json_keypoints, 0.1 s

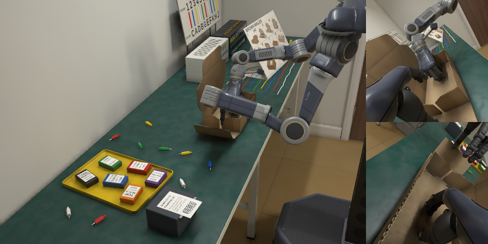R 484 0 19, 0 -8 -100, 1 100 -8, 31, tips 15 23 124, 24 68 125, 6 70 125, -10 40 66, -21 39 60. L 471 189 112, 6 -35 -94, -19 92 -35, 96, tips 15 9 124, 24 -102 125, 6 -105 125, -10 -40 66, -21 -39 60. Base. Camera -7 1482 858, 40 -77 -50, -90 -43 -5
{"right": {"points": [484.3, 9.8, 138.7, 483.8, -25.2, 21.1, 484.5, 25.5, 17.1], "thumb": [14.9, 23.4, 124.5], "index": [23.7, 68.2, 125.4], "middle": [6.4, 70.2, 125.3], "ring": [-9.6, 39.7, 65.8], "little": [-21.0, 38.8, 59.7]}, "left": {"points": [463.2, 230.4, 224.5, 459.5, 241.6, 91.8, 481.6, 135.4, 132.9], "thumb": [15.3, 9.5, 123.8], "index": [24.1, -102.1, 124.7], "middle": [6.4, -104.5, 125.5], "ring": [-9.9, -40.5, 66.5], "little": [-21.2, -38.7, 59.9]}, "base": [0.0, 0.0, 0.000]}

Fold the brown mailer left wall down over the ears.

{"right": {"points": [484.2, 10.7, 129.2, 483.2, -29.9, 12.7, 484.0, 27.5, 6.9], "thumb": [15.3, 22.9, 123.9], "index": [24.6, 79.0, 126.4], "middle": [6.3, 73.2, 127.0], "ring": [-9.7, 39.8, 65.7], "little": [-20.7, 38.7, 59.8]}, "left": {"points": [463.0, 252.0, 225.6, 460.2, 255.7, 96.7, 479.2, 168.6, 128.6], "thumb": [15.3, -1.5, 124.8], "index": [24.1, -87.1, 125.7], "middle": [6.4, -92.5, 125.5], "ring": [-10.0, -40.6, 66.4], "little": [-21.3, -39.0, 60.6]}, "base": [0.0, 0.2, 0.000]}
